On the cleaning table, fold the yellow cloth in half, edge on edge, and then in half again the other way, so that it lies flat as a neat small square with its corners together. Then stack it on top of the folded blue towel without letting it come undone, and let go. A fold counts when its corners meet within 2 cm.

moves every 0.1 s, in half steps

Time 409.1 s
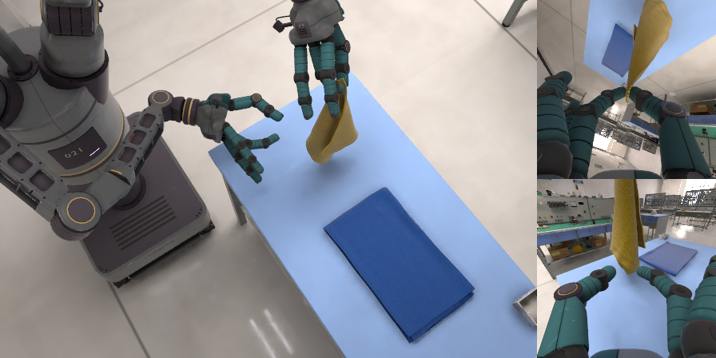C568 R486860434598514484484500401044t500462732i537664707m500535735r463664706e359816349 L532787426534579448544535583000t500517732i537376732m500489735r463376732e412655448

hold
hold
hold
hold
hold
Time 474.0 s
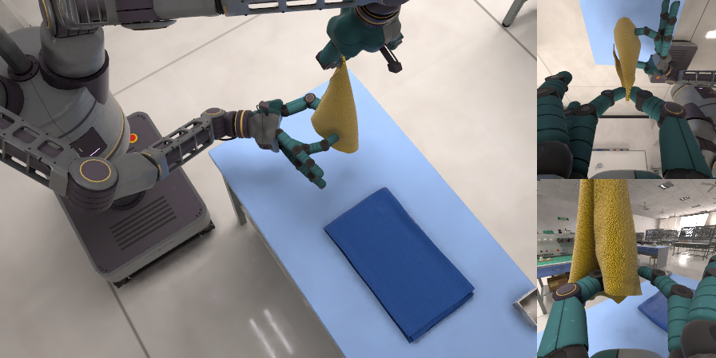C568 R529833419598486487487500401049t500460732i537664707m500537735r463664706e379786359 L533759426486596522416500446000t500517732i537376732m500489735r463376732e433686412

hold
hold
hold
hold
hold
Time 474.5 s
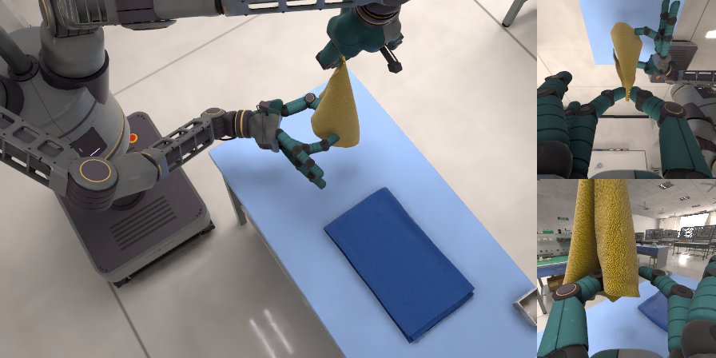C568 R529833419598486487487500401049t500460732i537664707m500537735r463664706e379786359 L533759426486596522416500446000t500517732i537376732m500489735r463376732e433687412

hold
hold
hold
hold
hold
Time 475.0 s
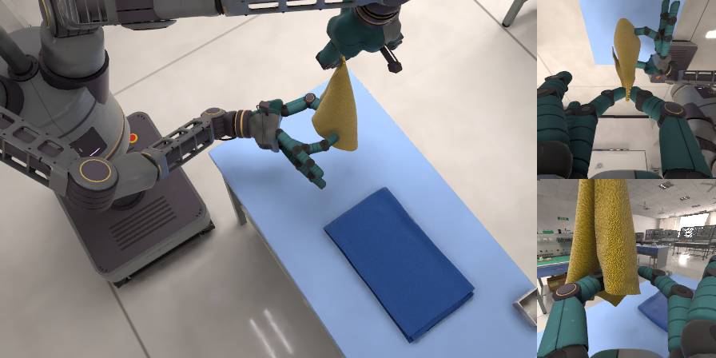C568 R529833419598486487487500401049t500460732i537664707m500537735r463664706e379786359 L533759426486596522416500446000t500517732i537376732m500489735r463376732e433686412

hold
hold
hold
hold
hold
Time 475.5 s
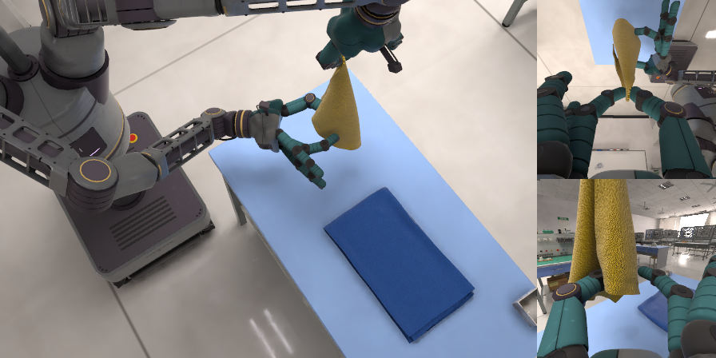C568 R529833419598486487487500401049t500460732i537664707m500537735r463664706e379786359 L533759426486596522416500446000t500517732i537376732m500489735r463376732e433686412

hold
hold
hold
hold
hold
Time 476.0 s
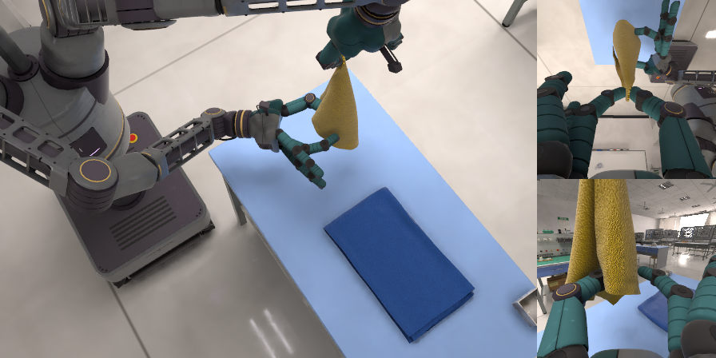C568 R529833419598486487487500401049t500460732i537664707m500537735r463664706e379786359 L533759426486596522416500446000t500517732i537376732m500489735r463376732e433686412

hold
hold
hold
hold
hold
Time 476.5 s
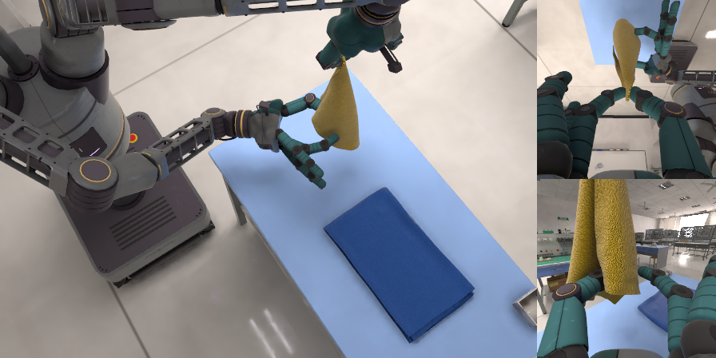C568 R529833419598486487487500401049t500460732i537664707m500537735r463664706e379786359 L533759426486596522416500446000t500517732i537376732m500489735r463376732e433686412

hold
hold
hold
hold
hold
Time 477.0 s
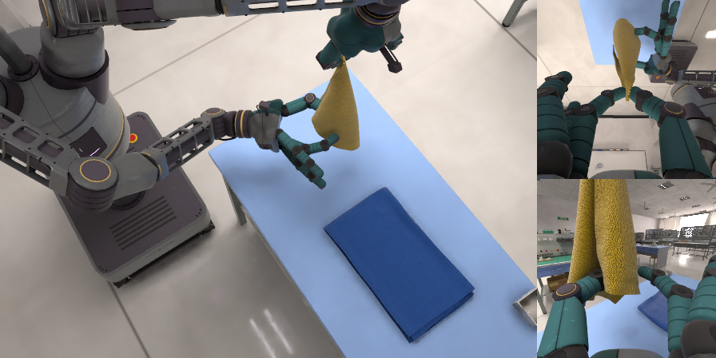C568 R529833419598486487487500401049t500460732i537664707m500537735r463664706e379786359 L533759426486596522416500446000t500517732i537376732m500489735r463376732e433686412

hold
hold
hold
hold
hold
R487496510
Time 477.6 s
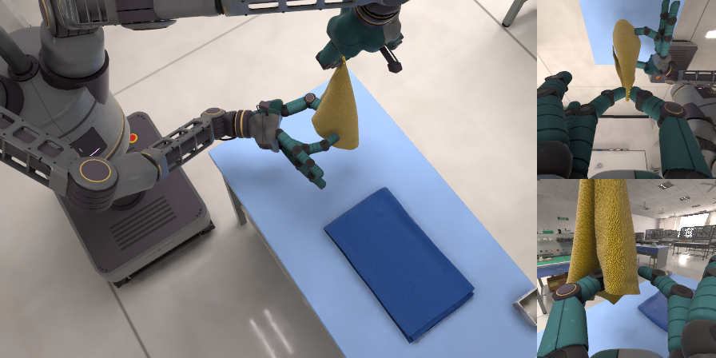C568 R529833419598486487487500401049t500460732i537664707m500537735r463664706e379786359 L533759426486596522416500446000t500517732i537376732m500489735r463376732e433686412

R478496517
R472496520
R472496523
R472494523
R471494521
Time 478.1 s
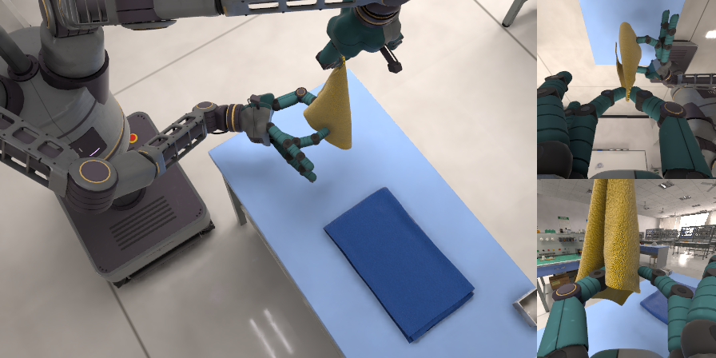C568 R522834424598487487487500401049t500460732i537664707m500537735r463664706e379787359 L533759426486596522416500446000t500517732i537376732m500489735r463376732e433687412

R470492520
R470490520
R464484518
R457476518t500503500m500497500
R448460514500500500500t500505500m500495500
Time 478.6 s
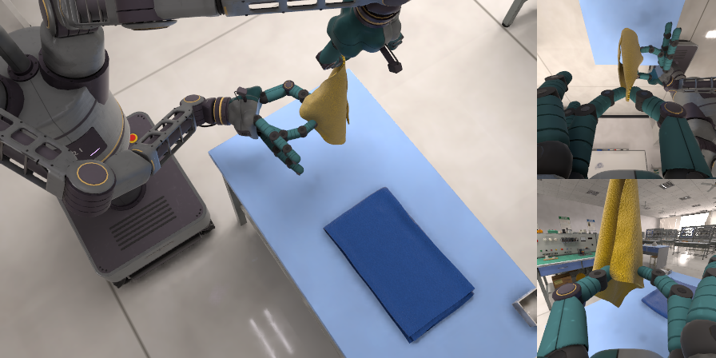C568 R513831429598487487487500401048t500460732i537664707m500537735r463664706e378786357 L533759426486596522416500446000t500517732i537376732m500489735r463376732e433687412

R448442506501500502500
R469420495502502508500t500505500m500495500 L496498500499506498500
R496404484502504515500t500505500m500496500 L496500500499510498500
R510402481503504517500t500502499i500499500m500496499r500499501 L496504500499516498500
R515414482502504515500t500507498i500496503m500488497r500494505 L494508501500522500500
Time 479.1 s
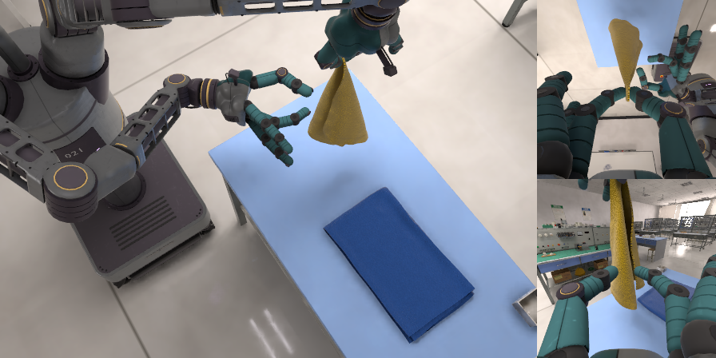C568 R508810426599499485485500401033t500467731i537661710m500529734r463663707e375769348 L533760426488597523411500454000t500517732i537376732m500489735r463376732e431685411

R516432488501502511500t500501500i500501499m500498500r500501500 L493510500500528500500
R516446491501502506500t500505499i500503498m500493498r500496503 L493512500500532500500
R513458495t500499501m500505502r500503498 L494512501502534499500
R512466498i500505495r500501498 L494512501501534497500
R508478498i500504496r500506494 L493512500499534498500e481490490
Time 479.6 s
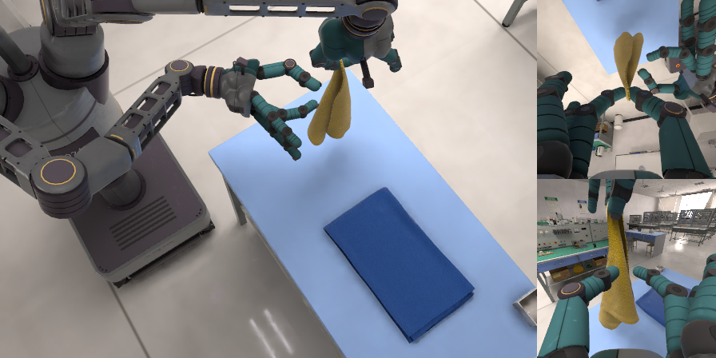C568 R513799424599504483483500401028t500470731i537661710m500526734r463659711e374758347 L532765426495597525402500480000t500517732i537376732m500489735r463376732e425680410

Rr500506494 L493512500502534499500e482492492
Rr500504497 L495514499502534499500e484490496
L495512499502532499500e484488500
Rr500506494 L494510501499528498500e487490501
Rr500503497 L494508501499524498500e489492501
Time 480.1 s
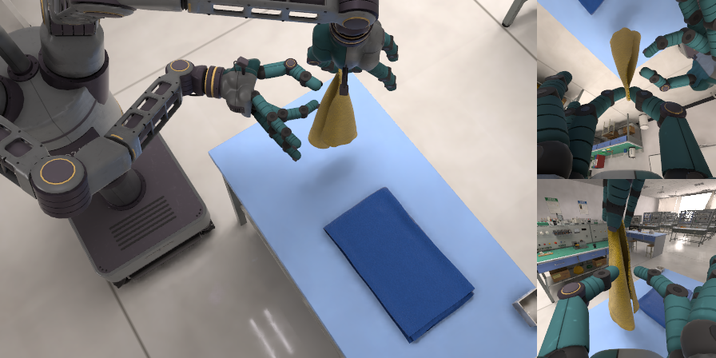C568 R514799424599503483483500401030t500469731i537664707m500528735r463663708e374758347 L532770426503597525401500513000t500517732i537376732m500489735r463376732e418675410

L494504501502518499500e497496502
L495500499502512499500
L496500500500506500500
hold
hold
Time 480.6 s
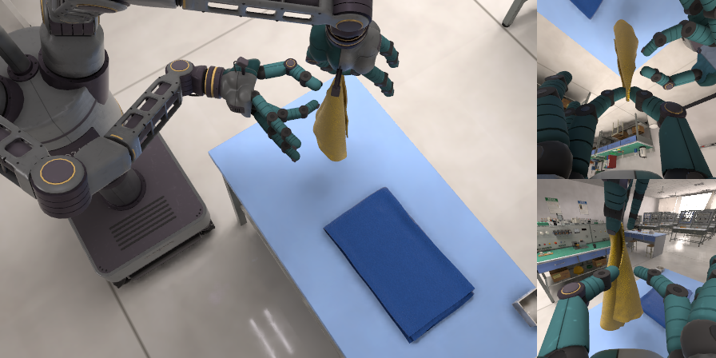C568 R514799424599503483483500401030t500469731i537664707m500528735r463664706e374758347 L532771426505597526402500521000t500517732i537376732m500489735r463376732e416673412

hold
hold
hold
hold
hold
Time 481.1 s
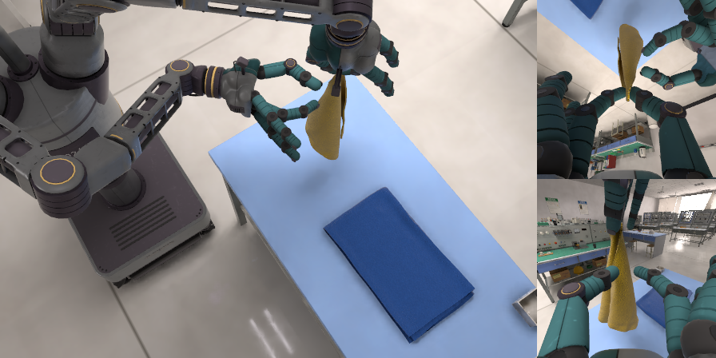C568 R513799424599503483483500401030t500469731i537664707m500528735r463664706e374758347 L532771426505597525402500521000t500517732i537376732m500489735r463376732e416673412

hold
hold
hold
hold
hold
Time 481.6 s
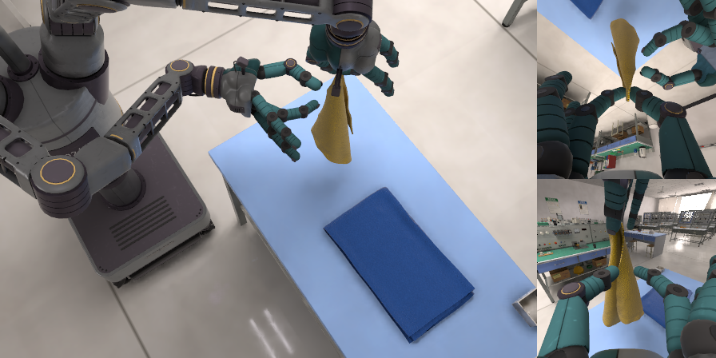C568 R514799424599503483483500401030t500469731i537664707m500528735r463664706e374758347 L532771426505597525402500521000t500517732i537376732m500489735r463376732e416673412

hold
hold
hold
hold
hold
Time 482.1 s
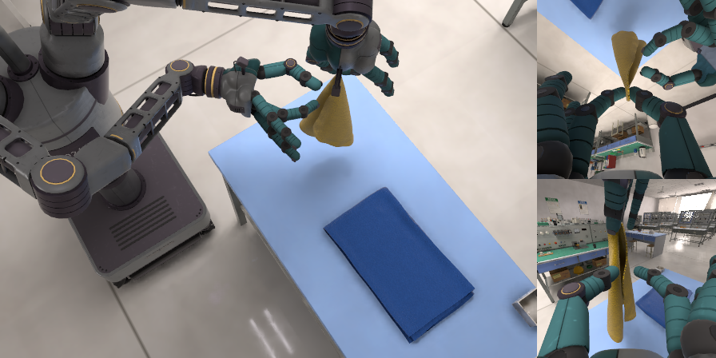C568 R514799424599503483483500401030t500469731i537664707m500528735r463664706e374758347 L532771426505597525402500521000t500517732i537376732m500489735r463376732e416673412

hold
hold
hold
hold
hold
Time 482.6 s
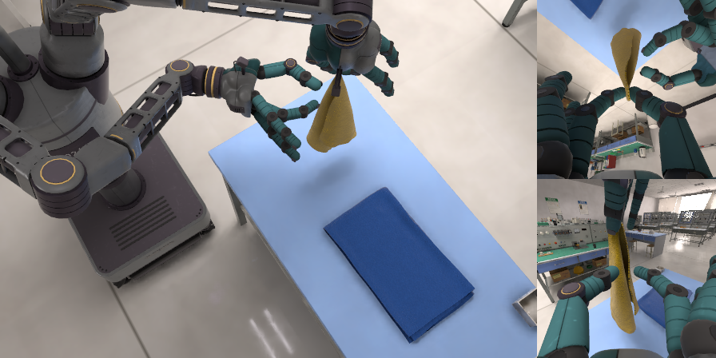C568 R514799424599503483483500401030t500469731i537664707m500528735r463664706e374758347 L532771426505597525402500521000t500517732i537376732m500489735r463376732e416673412

hold
hold
hold
hold
hold
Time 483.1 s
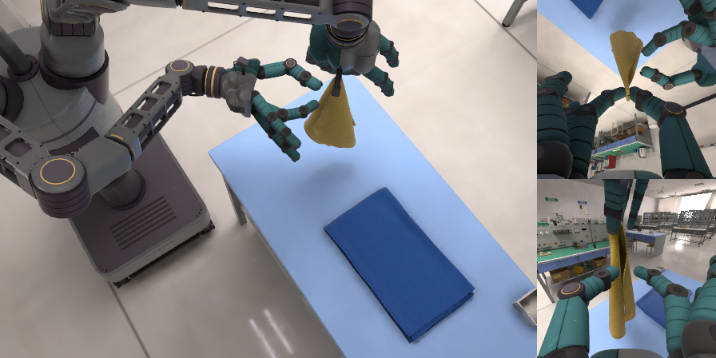C568 R514799424599503483483500401030t500469731i537664707m500528735r463664706e374758347 L532771426505597525402500521000t500517732i537376732m500489735r463376732e416673412

hold
hold
hold
hold
hold
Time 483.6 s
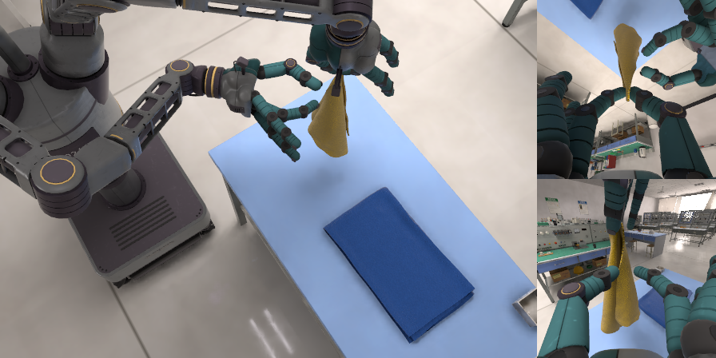C568 R513799424599503483483500401030t500469731i537664707m500528735r463664706e374758347 L532771426505597525402500521000t500517732i537376732m500489735r463376732e416673412

hold
hold
hold
hold
hold
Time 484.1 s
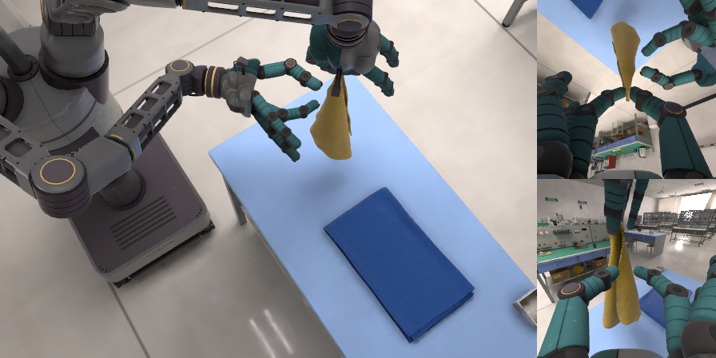C568 R514799424599503483483500401030t500469731i537664707m500528735r463664706e374758347 L532771426505597525402500521000t500517732i537376732m500489735r463376732e416673412

hold
hold
hold
hold
hold
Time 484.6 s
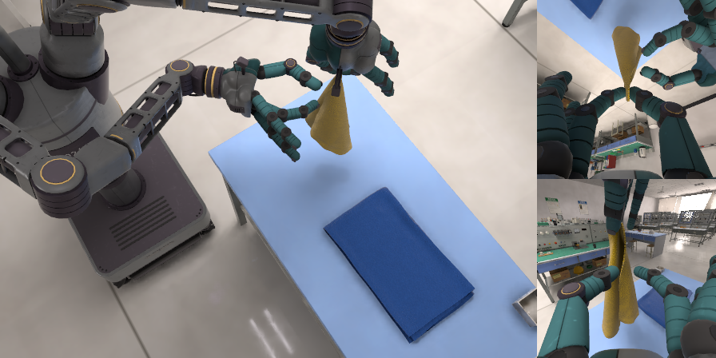C568 R514799424599503483483500401030t500469731i537664707m500528735r463664706e374758347 L532771426505597525402500521000t500517732i537376732m500489735r463376732e416673412

hold
hold
hold
hold
hold
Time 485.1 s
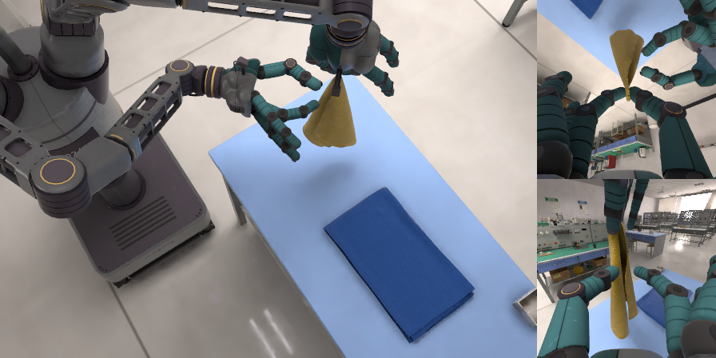C568 R513799424599503483483500401030t500469731i537664707m500528735r463664706e374758347 L532771426505597525402500521000t500517732i537376732m500489735r463376732e416673412

hold
hold
hold
hold
hold
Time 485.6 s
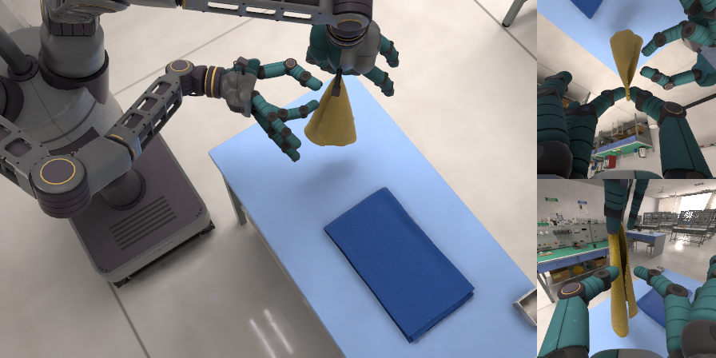C568 R514799424599503483483500401030t500469731i537664707m500528735r463664706e374758347 L532771426505597525402500521000t500517732i537376732m500489735r463376732e416673412

hold
hold
hold
hold
hold
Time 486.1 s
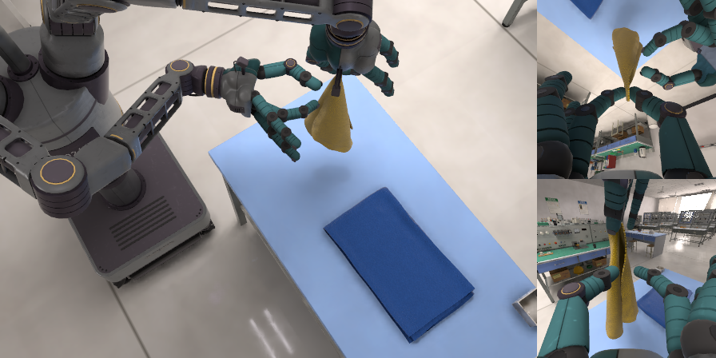C568 R513799424599503483483500401030t500469731i537664707m500528735r463664706e374758347 L532771426505597525402500521000t500517732i537376732m500489735r463376732e416673412

hold
hold
hold
hold
hold
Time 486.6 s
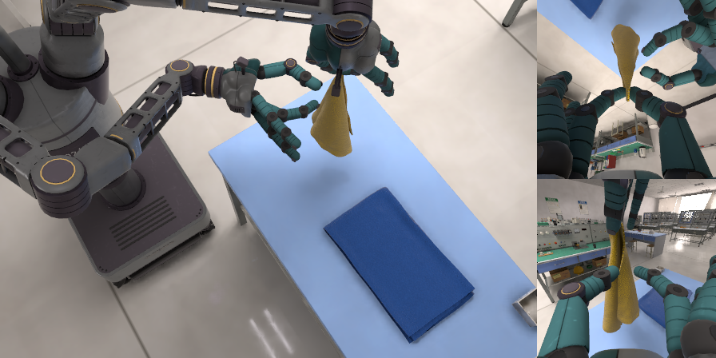C568 R514799424599503483483500401030t500469731i537664707m500528735r463664706e374758347 L532771426505597525402500521000t500517732i537376732m500489735r463376732e416673412

hold
hold
hold
hold
hold
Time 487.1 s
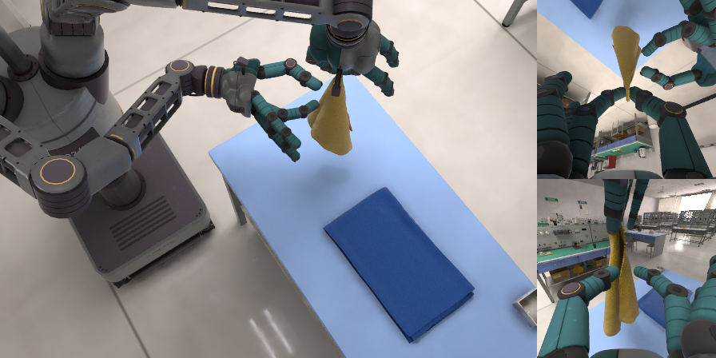C568 R514799424599503483483500401030t500469731i537664707m500528735r463664706e374758347 L532771426505597525402500521000t500517732i537376732m500489735r463376732e416673412

hold
hold
hold
hold
hold
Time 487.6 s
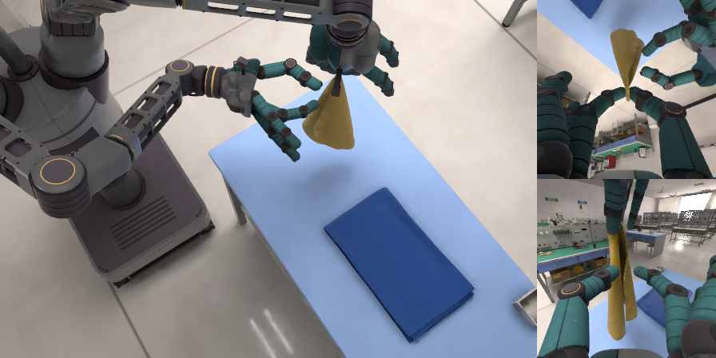C568 R514799424599503483483500401030t500469731i537664707m500528735r463664706e374758347 L532771426505597525402500521000t500517732i537376732m500489735r463376732e416673412

hold
hold
hold
hold
hold
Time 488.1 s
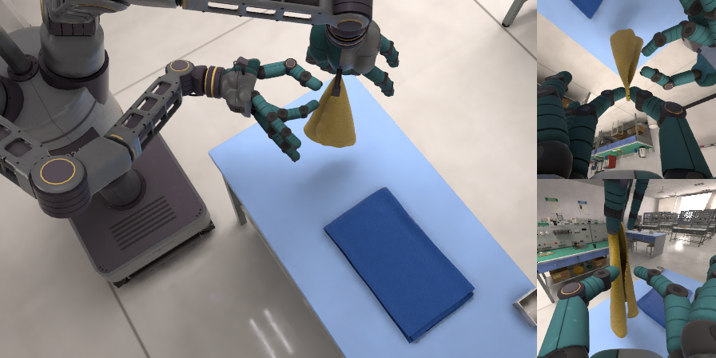C568 R513799424599503483483500401030t500469731i537664707m500528735r463664706e374758347 L532771426505597525402500521000t500517732i537376732m500489735r463376732e416673412

hold
hold
hold
hold
hold
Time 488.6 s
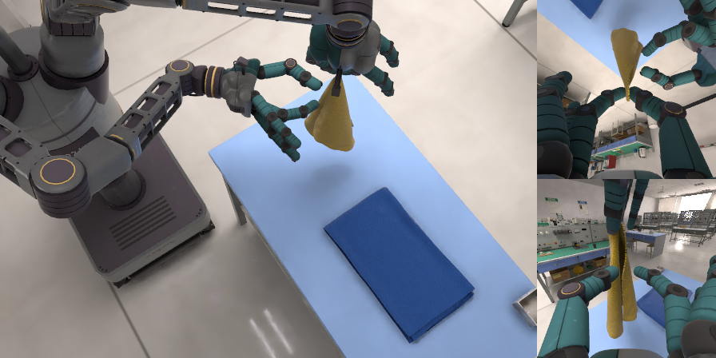C568 R513799424599503483483500401030t500469731i537664707m500528735r463664706e374758347 L532771426505597525402500521000t500517732i537376732m500489735r463376732e416673412

hold
hold
hold
hold
hold
